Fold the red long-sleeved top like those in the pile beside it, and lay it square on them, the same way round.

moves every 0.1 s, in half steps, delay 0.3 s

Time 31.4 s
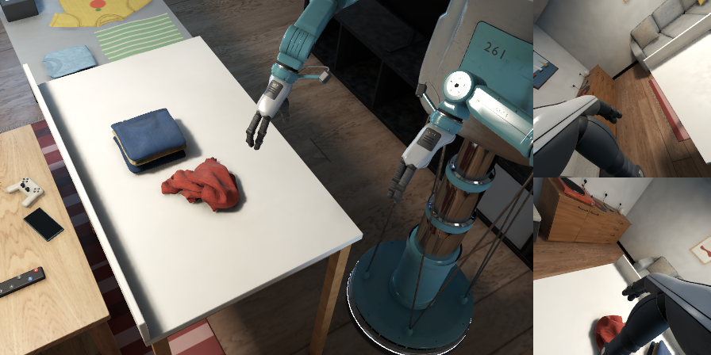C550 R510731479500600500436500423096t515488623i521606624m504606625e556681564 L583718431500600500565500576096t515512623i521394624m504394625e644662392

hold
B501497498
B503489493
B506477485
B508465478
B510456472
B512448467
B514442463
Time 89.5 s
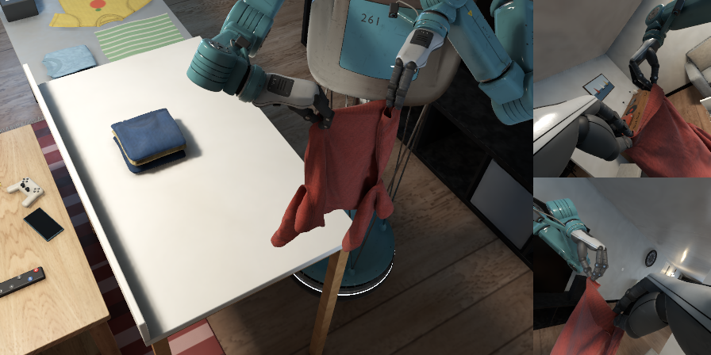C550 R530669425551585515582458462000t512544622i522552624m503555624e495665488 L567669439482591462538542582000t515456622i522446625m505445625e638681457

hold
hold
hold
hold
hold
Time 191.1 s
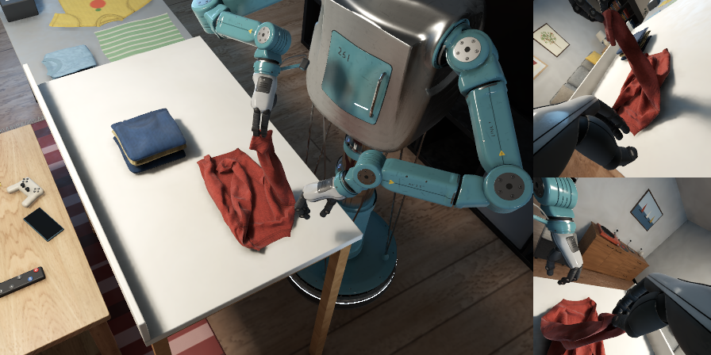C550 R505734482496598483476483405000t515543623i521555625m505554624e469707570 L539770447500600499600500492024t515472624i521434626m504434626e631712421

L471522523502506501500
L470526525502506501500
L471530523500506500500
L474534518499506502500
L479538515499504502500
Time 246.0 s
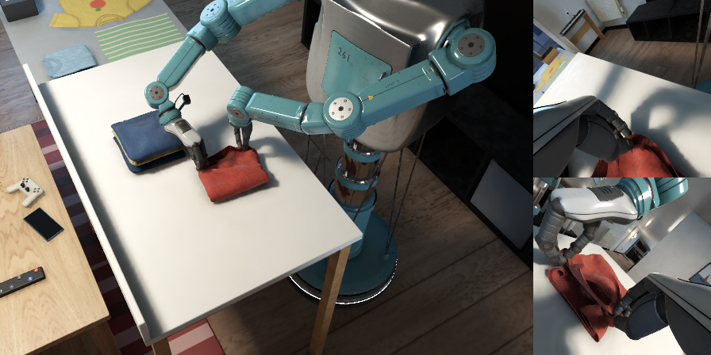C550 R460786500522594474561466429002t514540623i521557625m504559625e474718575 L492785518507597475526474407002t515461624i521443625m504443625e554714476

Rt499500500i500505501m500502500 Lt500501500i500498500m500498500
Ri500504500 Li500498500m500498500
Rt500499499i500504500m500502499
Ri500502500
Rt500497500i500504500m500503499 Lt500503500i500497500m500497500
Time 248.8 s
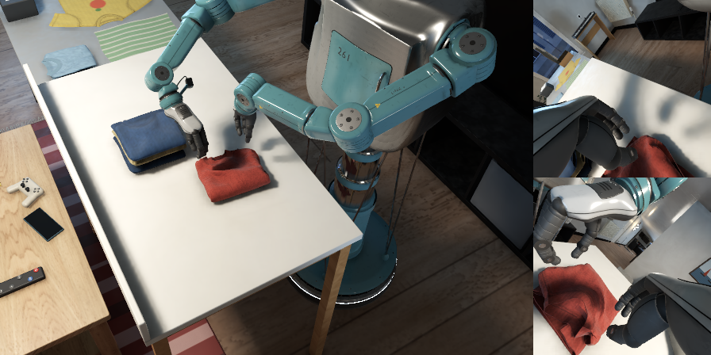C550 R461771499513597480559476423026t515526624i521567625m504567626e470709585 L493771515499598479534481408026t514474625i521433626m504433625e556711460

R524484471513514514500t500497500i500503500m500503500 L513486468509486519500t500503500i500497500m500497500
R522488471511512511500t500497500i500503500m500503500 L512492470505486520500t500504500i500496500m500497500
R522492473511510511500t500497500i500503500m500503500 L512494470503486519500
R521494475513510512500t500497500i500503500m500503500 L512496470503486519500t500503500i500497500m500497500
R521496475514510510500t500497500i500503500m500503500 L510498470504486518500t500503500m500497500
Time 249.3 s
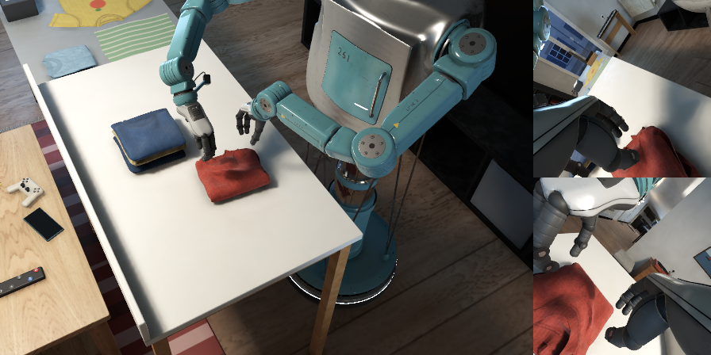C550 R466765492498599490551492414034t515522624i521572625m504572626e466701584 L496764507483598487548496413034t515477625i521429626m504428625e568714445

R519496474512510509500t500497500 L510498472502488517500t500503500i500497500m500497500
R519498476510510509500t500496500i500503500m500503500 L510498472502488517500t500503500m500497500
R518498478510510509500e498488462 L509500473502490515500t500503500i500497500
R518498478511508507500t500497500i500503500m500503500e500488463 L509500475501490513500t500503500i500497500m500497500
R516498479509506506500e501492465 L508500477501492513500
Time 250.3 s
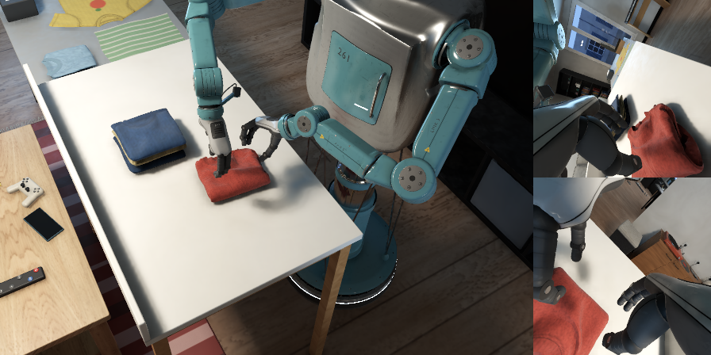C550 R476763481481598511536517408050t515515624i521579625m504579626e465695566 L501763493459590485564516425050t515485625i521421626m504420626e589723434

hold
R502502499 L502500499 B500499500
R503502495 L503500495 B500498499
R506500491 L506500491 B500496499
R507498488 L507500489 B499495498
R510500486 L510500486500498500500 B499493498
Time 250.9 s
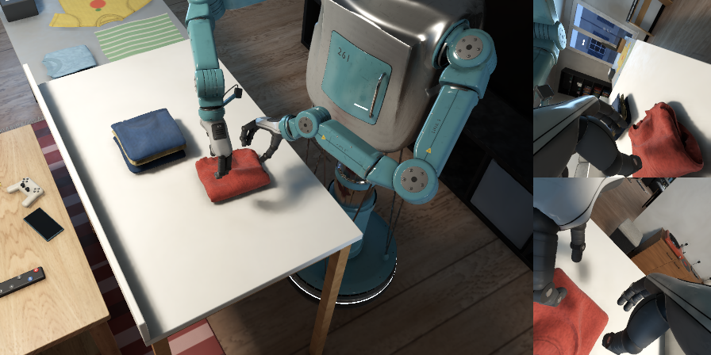C550 R476763480481598512536518408050t515515624i521579625m504580626e465695565 L501762493458589484564517425050t515485625i521421626m504420626e590724434

R510500484 L510500484 B499492497
R513500481500498500500 L513500481 B499491497
R514500477 L514500479 B499490497
R517500476 L516500477500498500500 B499489497
R517500474500498500500 L517500476 B499488496
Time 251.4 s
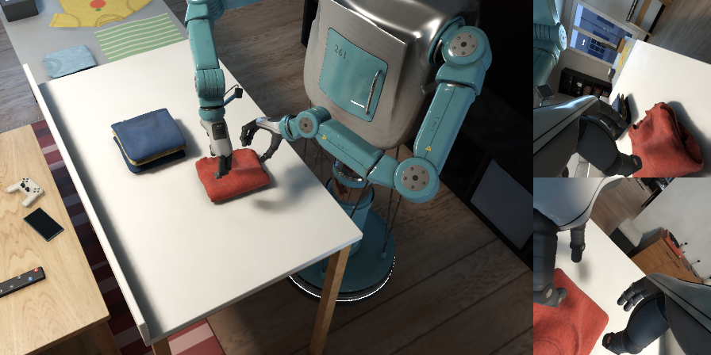C550 R476763481481598512535518408050t515515624i521579625m504580626e464696565 L501763493458589484564517425050t515485625i521421626m504420626e590723435

R518500472 L517500474500498500500 B498487496
R520500470498498499500 L518500472500498500500 B498486495
R523500469 L521500468500498500500 B498485495
R523500467500498500500 L523500469500498500500 B499485495
R522500464 L521500466500498500500 B499485495
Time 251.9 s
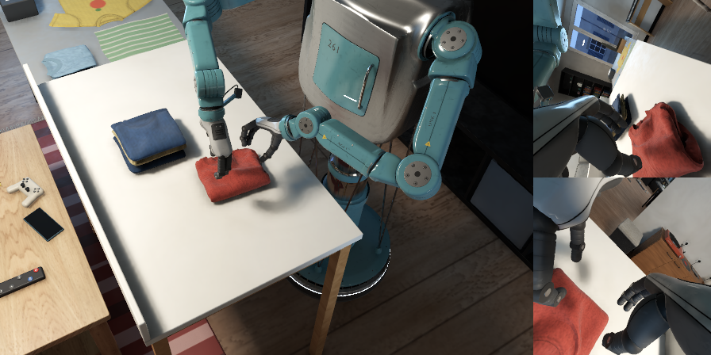C550 R476763480481598512535518408050t515515624i521579625m504580626e463697565 L501762493458589484564517425050t515485625i521421626m504420626e591722436

R524500463500498500500 L523502467500498500500 B498484495
R524500465500496500500e514496462 L523500467500498500500 B498484495
R526498466 L523500469 B498484495
R524498463 L524500465500498500500 B498483495
R524502463500498500500 L524502465501496498500 B498483495
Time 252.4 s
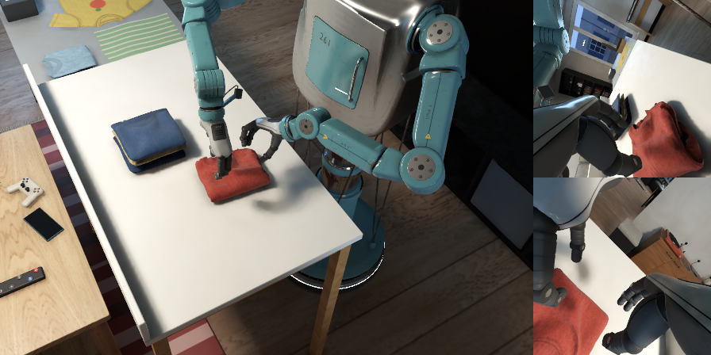C550 R476763480482598512535518408050t515515624i521580625m504580626e462698565 L501762492458589485564517425050t515485625i521421626m504420626e593719438

R523500467 L523500467 B498484494
R523500467498498501500 L521500468500498500500 B498485494
R524500465498498501500 L521500466 B499485495
R523500467500498500500 L521500468500498500500 B499485496
R520500470500498500500 L518500470 B499486496
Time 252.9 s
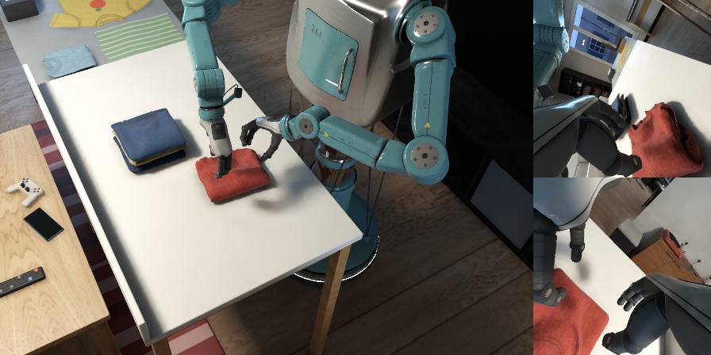C550 R476763481482598512535518408050t515515624i521579625m504580626e462698565 L501762493458590484564517425050t515485625i521421626m504420626e595714442

R520500472500498500500 L519500474500498500500 B498487496
R518500472500498500500 L519500474e521478491 B498487496
R517500474500498500500 L517500476500498500500 B499488496
R514500477 L514500479 B499490496
R514500479 L513502481 B499491497
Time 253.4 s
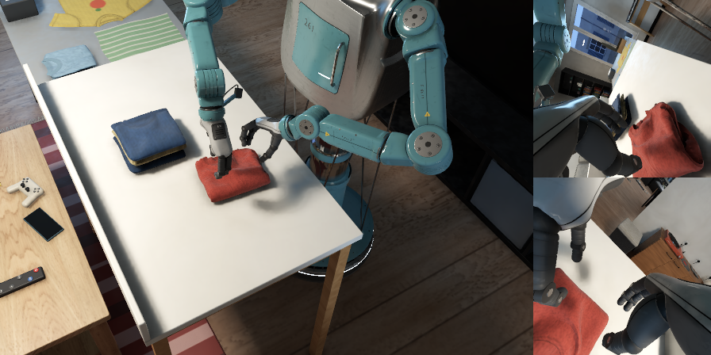C550 R476763480481598512535518408050t515515624i521579625m504580626e463699566 L501762492458590485564517425050t515485625i521421626m504420626e596710445

R513498481500498500500 L513500483500498500500 B499492497
R510500484 L510500486 B499493498
R507500489 L507500489 B499494498
R506500491 L505500491 B500496499
R504500493 L503500495 B500497499
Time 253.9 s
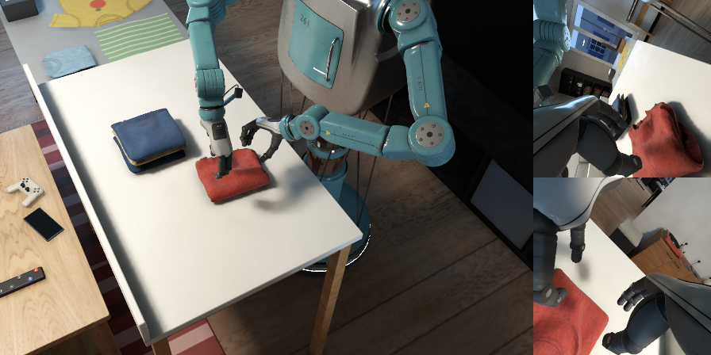C550 R476763480481598512535518408050t515515624i521580625m504580626e465699566 L501762493458589484564517425050t515485625i521420626m504420626e596705448

L503500495
hold
L500500500
hold
hold
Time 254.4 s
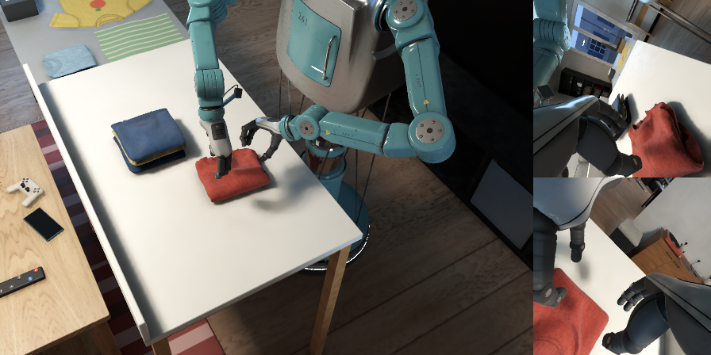C550 R476763481481598512535518408050t515515624i521580625m504580626e466699566 L501762493458590485564517425050t515485625i521421626m504420626e597704449

R500500500
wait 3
R500498500e496502501 L500498500e501504498
Re491506502 Le501508496
Re489512501 Le502512494
Re487514501 Le502516492
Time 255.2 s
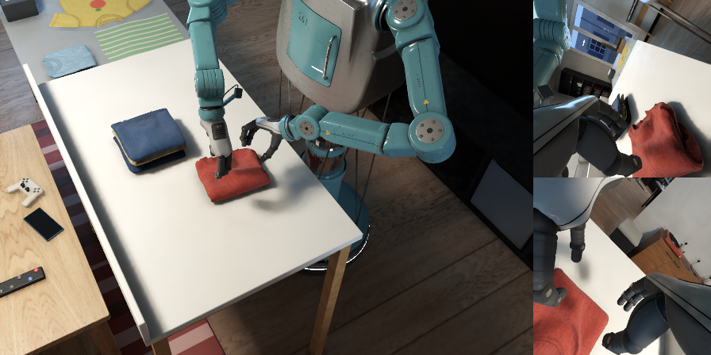C550 R476763480481598512535518408050t515515624i521580625m504580626e466699566 L501763493458590485564517425050t515485625i521421626m504420626e597704449

R500498500e485516500 L500498500e500520492
Re484518500 Le501522490
Re484520500 Le501524490
Re484522500 Le501524490
Re484520500 Le498524491
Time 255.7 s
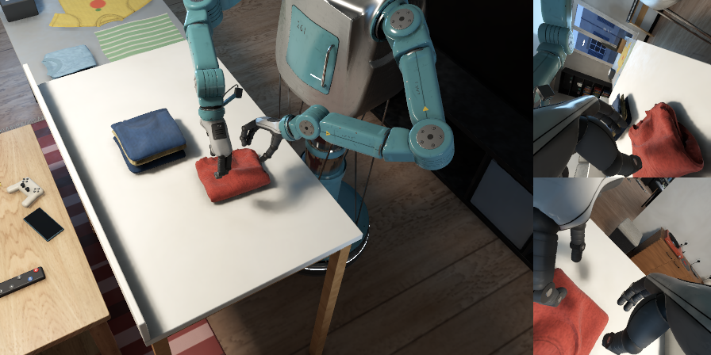C550 R476763480481598512535518408050t515515624i521579625m504580626e463702566 L501762493458590485564517425050t515485625i521421626m504420626e597708448

Re486520498 L500500500e498524491
R500500500e486518498 Le498522491
Re490516497 L500502500e498518493
R500502500e492512498 Le497514495
Re494508498
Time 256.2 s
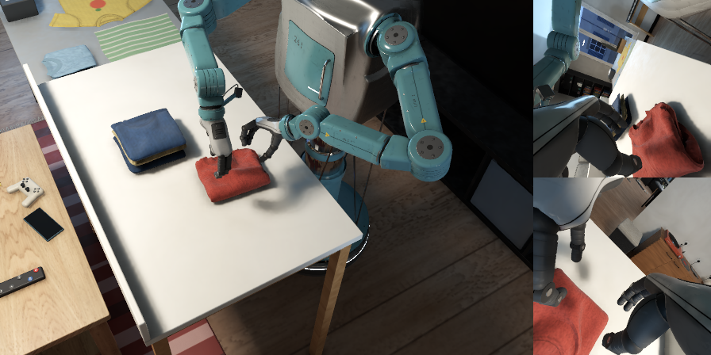C550 R476762480481598512535518408050t515515624i521580625m504580626e459708566 L501762492458590484564517425050t515485625i521421626m504420626e597714445

hold
hold
hold
hold
R506508500 L499508496500502500500
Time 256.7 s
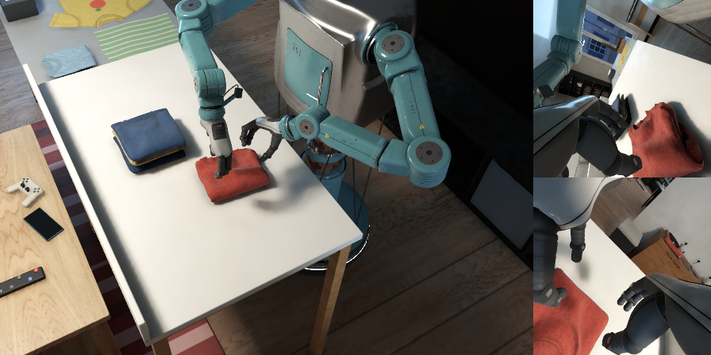C550 R476762480481598512535518408050t515515624i521580625m504580626e457710566 L501762492458590485564517425050t515485625i521420626m504420626e596718444

R515514498 L499516489501506498500
R521518497499498498500 L500520485501508498500
R521520497 L500520485501508498500
R521524497499498498500 L500524485499510496500
R523526498 L498526483499510496500
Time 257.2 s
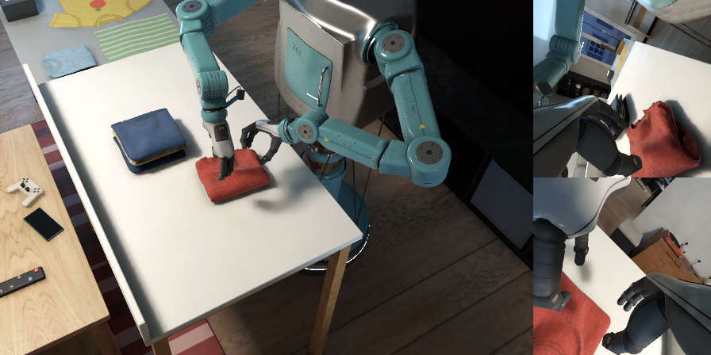C550 R477764480482598512535518408050t515515624i521580625m504580626e457711565 L501764492458590485563517424050t515485625i521420626m504420626e597717444

R521528497499500498500 L500530485501510496500
R518530496497498497500 L499530487501512496500
R513532499 L498532491501512496500
R506532500499498498500 L499534496499510498500
R504534499 L501534498499506498500
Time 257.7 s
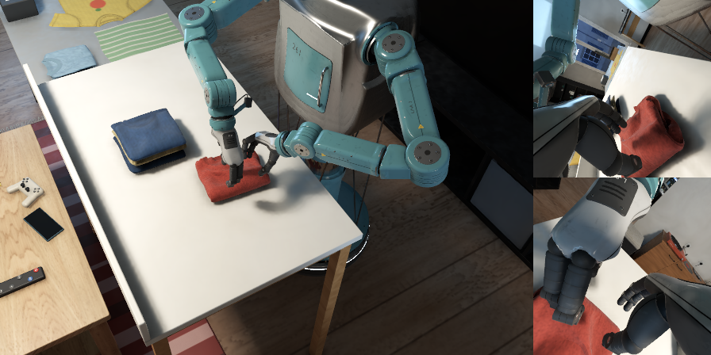C550 R484771480484598510537515408050t515515624i521580625m504580626e459715564 L501771487460591490555515418050t515485625i521420626m504420626e596717444

R502534501 L501534498
R500534500 L500534500500500500500
R500532500 L499532502
R499530502 L499530502
R499528502 L500528500
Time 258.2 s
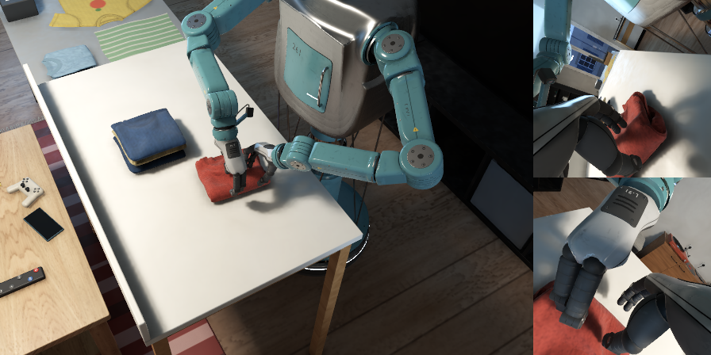C550 R485780479485598509538514409050t515515624i521580625m504580626e461721565 L500780486462592492550514415050t515485625i521421626m504420626e594720444

R498526501 L500524500
R499522502 L499520502
R499514502 L499512502
L500506500
hold
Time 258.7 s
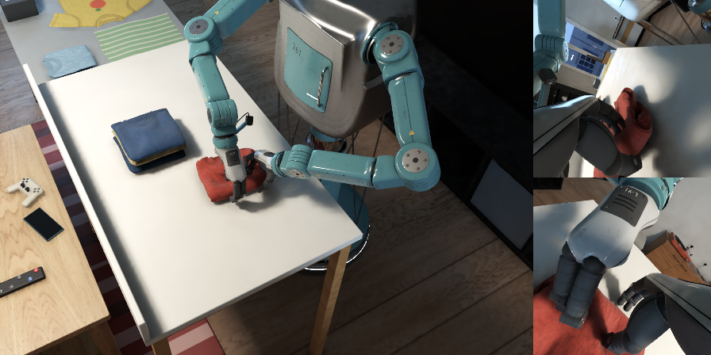C550 R485787480485598509538514409050t515515624i521580625m504580626e462725565 L500787487461592492550514415050t515485625i521420626m504420626e593724445

Rt501499500 Lm500501500
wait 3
Li500500499
hold
hold
R500502500
R500504500 L498502499
R498506499 L498504499
R498506499 Li500501501
Rt499500500 L500502500
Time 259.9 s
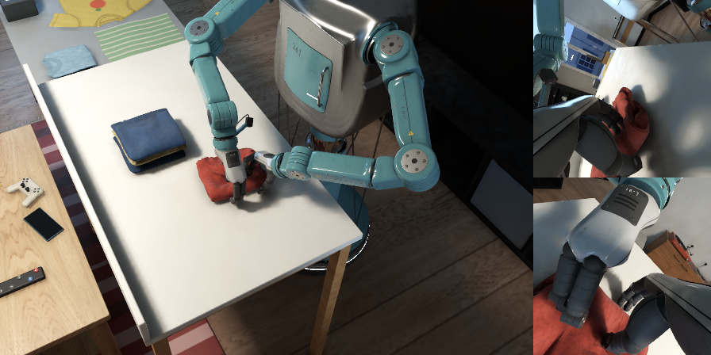C550 R485788480485598509538514409050t515514624i521580625m504580626e462726565 L500789487461592492550514415050t515486625i521420625m504421625e593724446

R499504502t499503500i500497500m500497499 Lt500497500i500502501m500503500
R499506504t500507499i500496499 L498502501502500501500t500496500i500502500m500502500
R499504504502500501500t500502500i500498500 L498504501t501487498i500507499m500504499
R499502504504500501500t500504500i500497500m500498500 L498504501504500501500t500499500i500501500m500501500
R499502502504500501500t501516498i499490499m500494499 L498502501t501491498i500508499m500504499
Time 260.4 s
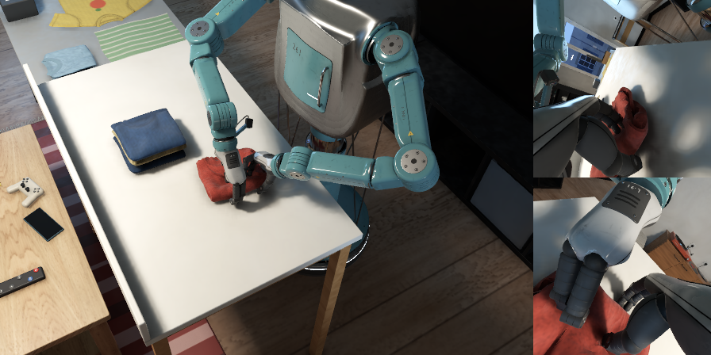C550 R485790480485598509538514409049t515515624i521579625m504579626e463726565 L500789487461592492550514415049t515485625i521421626m504421625e592724446

R497504503504500501500t502530492i499480496m500490498 L498502501502500501500t501483496i500514498m500508499
R497504503504500501500t504537486i499475492m500486496 L497502503503500503500t502471491i500521495m500511497
R498502501504500501500t503526490i500482494m500488497 Lt503473490i500520494m500512497
R499502502503500503500t502513495i500490497m500493499 L499504502504500501500t502486496i500512497m500508499
R499504504503500503500t501506499i500494499m500498501 L498504501504500501500t501497500i499507499m500504501
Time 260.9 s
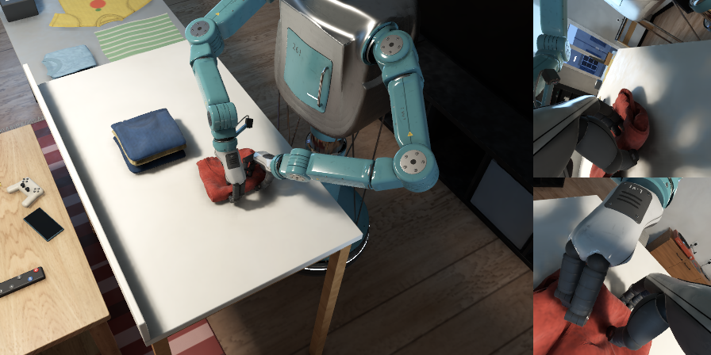C550 R484790481484598512538517409024t516531622i521567624m504572624e463726565 L500789488460592495550517415029t516473623i521430625m504427624e592725446

R497504503506500502500t499494503i500501502m500502502 L498504501503500503500t500500501i499505499m500502501
R497504503506500502500t498486504i500506502m500505502 L499504502505500503500t500503502i500502500m500500501
R497502503506500502500t498486504i500504502m500503502 L499504504506500502500t500508503i500498501m500499501
R497504503505500503500t499488503i500504501 L497502503506500502500t500511503i500495501m500498501
R497506503507500504500t500496501i500501501m500498500 L497504503505500503500t500508502i500497501m500499501
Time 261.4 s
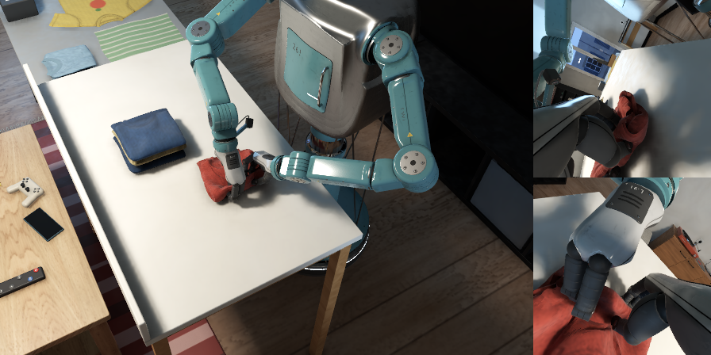C550 R484790482483597515538521410008t517540621i521562624m504564624e463726564 L499789488458591498550521416008t516460621i521439624m504436624e593726446

R497506503507500504500t501504499m500499499 L498504501507500504500t500506501i501497501
R497506505510500503500t501513498i500496499m500497499 L497502503507500504500t500500501i501500501m500501501
R497506505512500503500t502521494i500489497m501495498 L497502503507500504500t500495499i500501500
R497506505511500505500t503529489i500483494m501491497 L497504503509500505500t502483496i499508498m500504499
R499504504511500505500t504531485i499480492m501489496 L499504504511500507500t503471489i499517494m501508497
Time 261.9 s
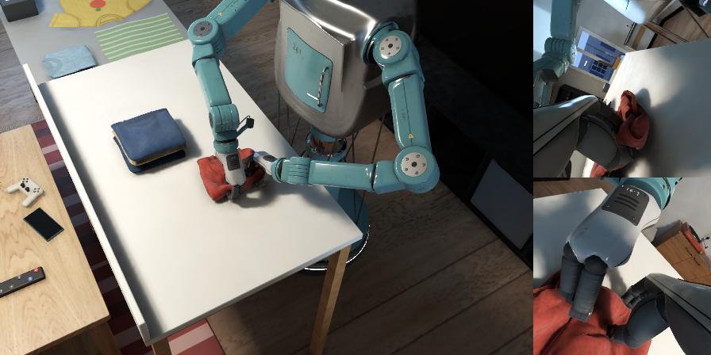C550 R484790482480596520537526411023t515528624i521565625m504566625e465724562 L499790489455589503549527417021t515472624i521436625m504435625e594728447

R501502502511500505500t504528485i499481492 L499502502511500507500t505466484i499521491m501511495
Rt504529485i499480492m500491497 L499502502t505471485i499521491m501511495
R500504500t504530484i499479491m500491497 L498504501t505472485
R498504501m500490496 Lt505472485m500511496
Rt503529486i499480492m500490497 Li501522491
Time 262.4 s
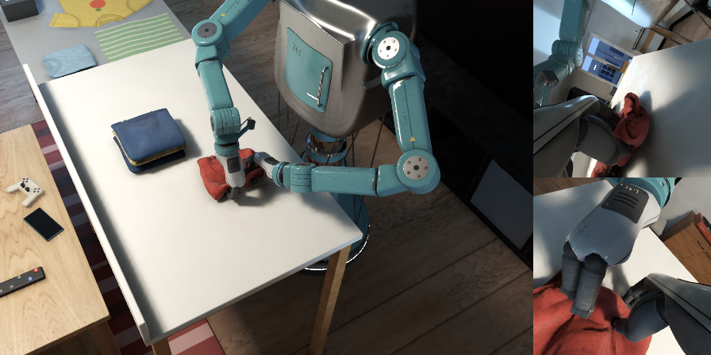C550 R483790484477593529536536414005t516540622i521560624m505560623e468723558 L498790490451586510547536420005t515459621i521440624m504439624e596732449

Rt504526487i503482493m500492497 Lt505473486
Rt504524489i503483494 L500504500t505475488i502520492
Rt502521491i500485495m500493498 Lt504477490i502518493m500509497
Rt502524489i499483494m500492497 Lt505474488i501521492m500510496
Rt503531484i498479491m500490496 Lt505470485i499523490m500512495
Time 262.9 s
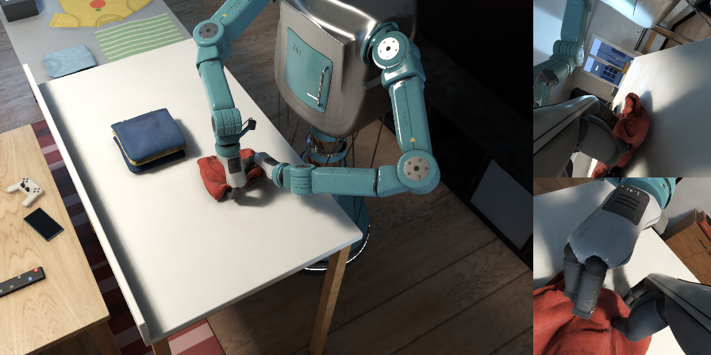C550 R483790484476593530536537414005t516540622i520560624m504559624e469723558 L498790490450586511547537420004t514459622i518440624m504440624e596733449

Rt504533483i499478490m501489495 Lt505469483i498524489m501513494
Rt505534482i501477489m501489495 L498506499i500525488m501513494
Rt506534482 Lt506469483
hold
Rm500489495 L500504500
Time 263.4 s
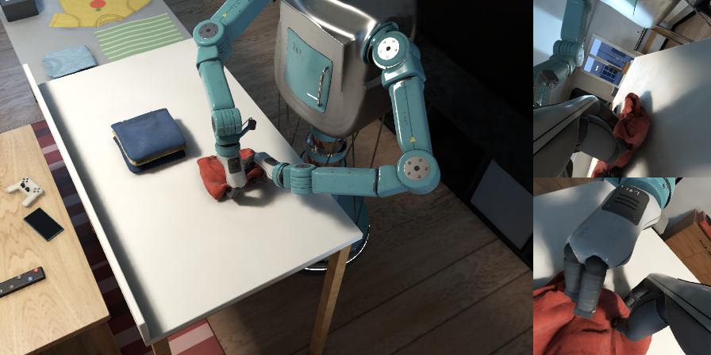C550 R484790484476593530536537414004t514539623i516559624m504559624e469723558 L498790490450586511547537420004t514459622i518440625m504440625e596733449

Ri502476489 L500504500
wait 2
Rt505534481
hold
R499502502 L500502500
R499496502 L500498500
R498490501 L500492500
R498486499502500501500 L498486499502498501500
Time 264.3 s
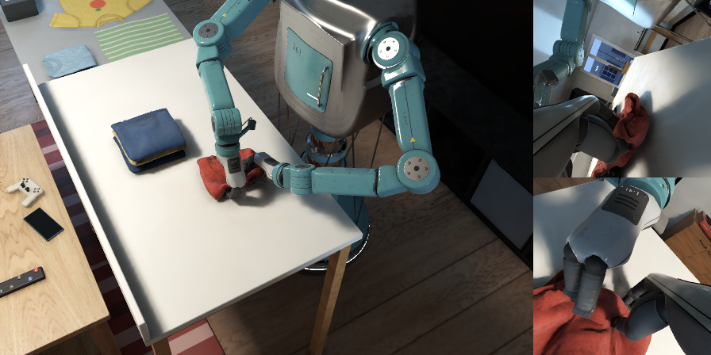C550 R483790484476593530536537414004t516540623i519559625m504559624e469723558 L498790490450586511547537420004t514459622i519440625m504440625e596733449

R500482500 L498482501
R500478500m501489495 L499478502t506468482
R499474502 L499476502
R498472501 L499474502
R498470501 L498472501m501513494
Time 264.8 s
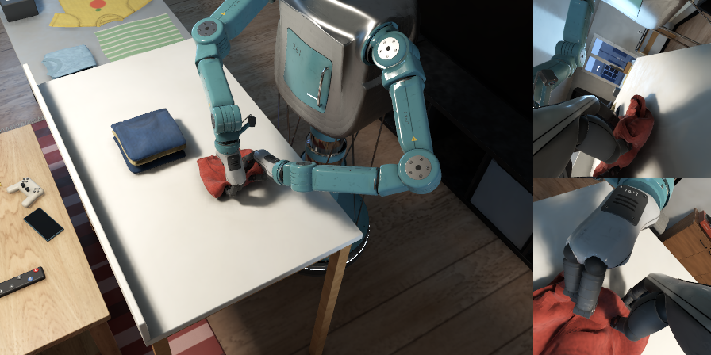C550 R483787484476592531536538415004t516540623i519559625m504558624e468721558 L498786491450586511548538421004t514459622i519440625m504441625e597731449

R497470503 L497472503
R496470507 L496470507
R495470509 L494470509
R494470509 L494470509
R493470511 L493470511
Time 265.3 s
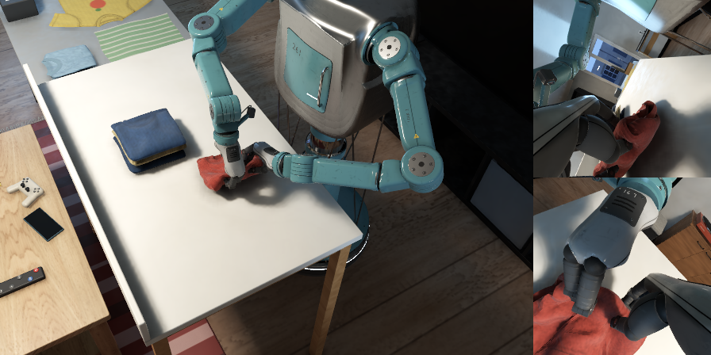C550 R483779485476592530536538415004t516540623i519559625m504558624e466718558 L497779491450586511548538421004t514459622i519440625m505441625e597728447

R493472511 L493470512
R493474512 L493474512e488482493
R493476511 L493476511
R491478510 L494478509
R494482509 L494482509
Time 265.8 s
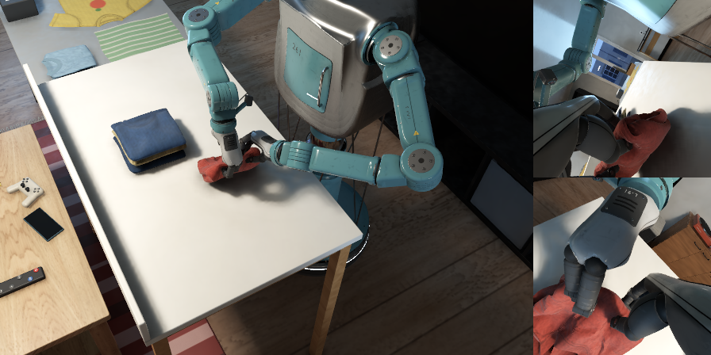C550 R481771487476592530536538414004t516540623i519559625m504558624e462714561 L495771494450586511548538421004t514459622i519440625m505441625e595724446

L497490505
hold
hold
hold
hold
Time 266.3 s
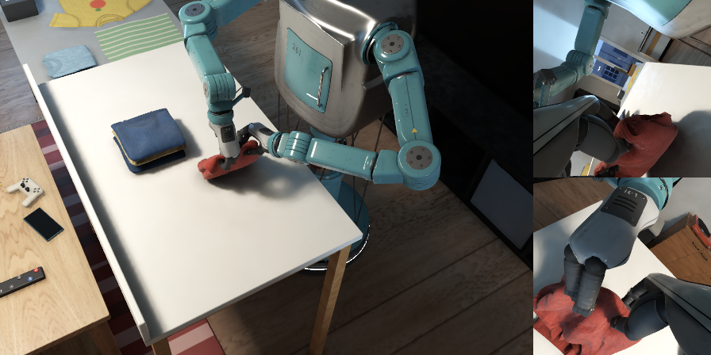C550 R479767489476592531536538414004t516540623i519559625m504558624e460712563 L494767496450586511548538421004t514459622i519440625m505441625e593721445

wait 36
R499490504e496486501 L499490504
R496482507 L496482507
R494476509 L493476511
R493474511 L493476511
R493472511500498500500 L491472512500498500500
R491470512 L490470514
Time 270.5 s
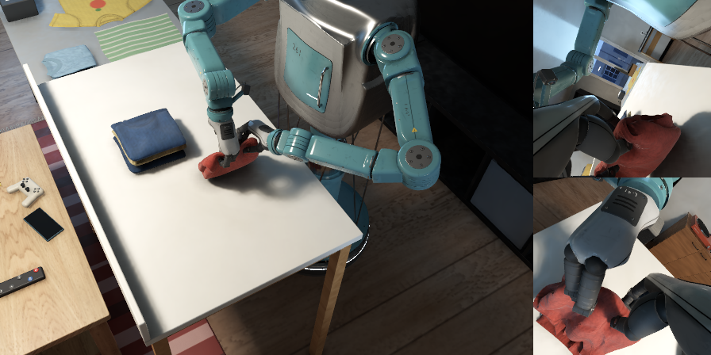C550 R479765490476592531536538414004t516540623i519559625m504558624e459710563 L493765497450586511548538421004t514459622i519440625m505441625e592721444

R490468514 L490468516
R488466513 L488468515
R488466515502498501500 L486466515
R488468515 L485466517500498500500
R485468517 L485466519
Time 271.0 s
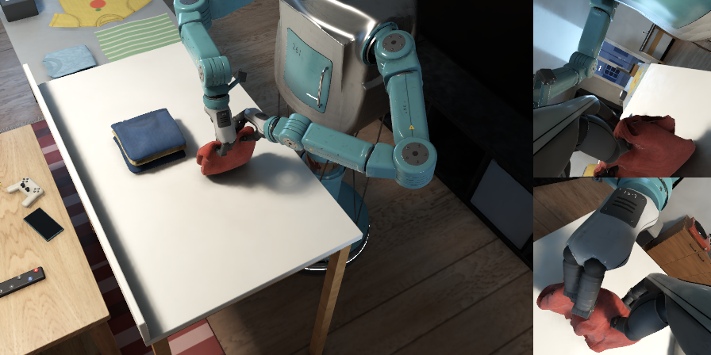C550 R476757494476592530536537415004t516540623i519559625m504558624e456706566 L491757500450586510548538421004t514459622i519440625m505441625e589718443

R483468518 L483468518
R481468516500498500500 L481470518
R477470515 L477470515500498500500
R475472514 L475472514
R475472514 L475472514500498500500
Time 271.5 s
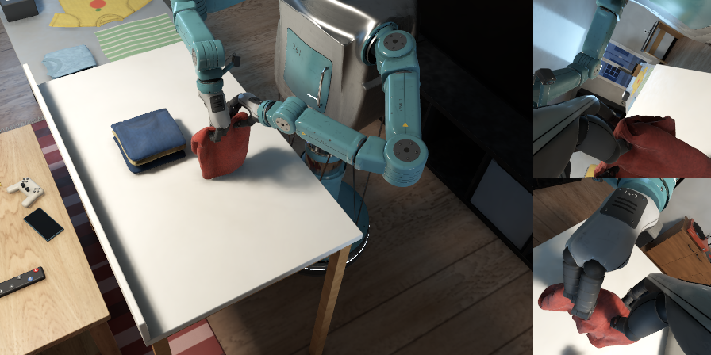C550 R472748498475592530537538415004t516540623i519559625m504558624e453702570 L486748505450586510549538421004t514459622i519440625m505441625e583716443

R476474512500498500500 L476474512
R477478510 L476476512
R477480510 L477480510500498500500
R477482510 L477482510
R479484509500498500500 L479484509e476488504
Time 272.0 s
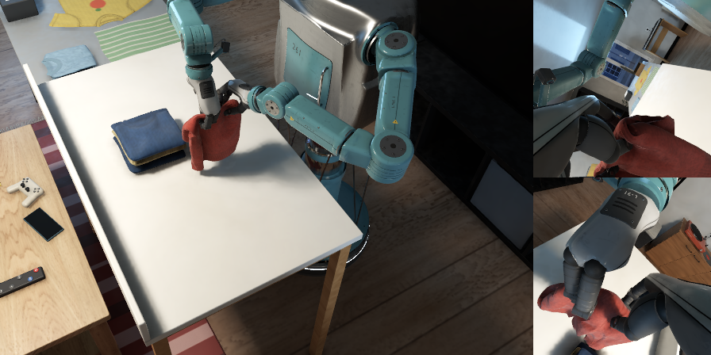C550 R466741501475592530539538416004t516540623i519559625m504558624e450699574 L480741508450586509550537422004t514459622i519440625m505441625e574714444

R484486506 L483486508
R491492504
L498498501
hold
hold
